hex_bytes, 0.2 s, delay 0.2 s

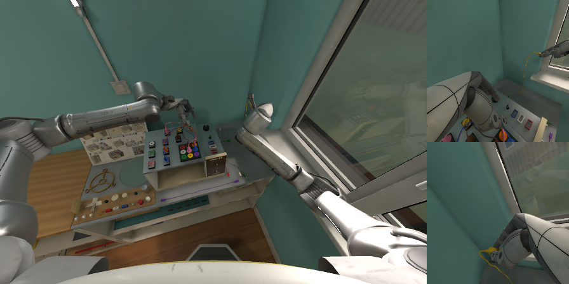R 206 424 603, -26 50 83, 95 -1 30, 1, tips 16 37 134, 17 59 135, 7 49 68, -11 47 60. L -103 446 527, 45 88 -13, -28 0 -96, 22, tips 14 -24 134, 16 -77 135, 7 -47 80, -11 -44 71. Base. Head 0 49. Camera 1635, 0 75 66, 100 0 0

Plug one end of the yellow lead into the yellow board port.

9E770E6D08A7846748FFF8007F18007F880E8018008008008008008008347228F37B380785CC9B800800800800800800800800800800800800800800800800800
